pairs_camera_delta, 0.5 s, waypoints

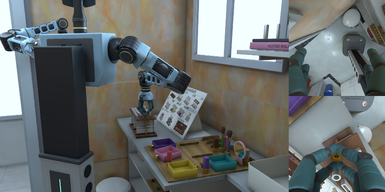R 9 102 1491, 1 98 22, -95 -6 31, 0, tips 19 -4 129, 19 3 129, -19 3 130, -19 -3 129. L -495 -221 1577, 1 98 21, 93 7 -35, 112, tips 19 66 131, 19 -66 131, -19 -66 131, -19 66 131. Base. Camera 568, -1 -98 -21

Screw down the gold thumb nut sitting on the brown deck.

R: position x=+0 y=+0 z=+0 rotation rx=+0.0 ry=-0.1 rz=+0.0 grip=+18 thumb thumb_x=-1 thumb_y=-12 thumb_z=+2 index index_x=+0 index_y=+15 index_z=+2 middle middle_x=+0 middle_y=+13 middle_z=+1 ring ring_x=+0 ring_y=-15 ring_z=+2 | L: position x=+0 y=+0 z=-1 | base forward=+0 left=+0 turn_left=+0.0
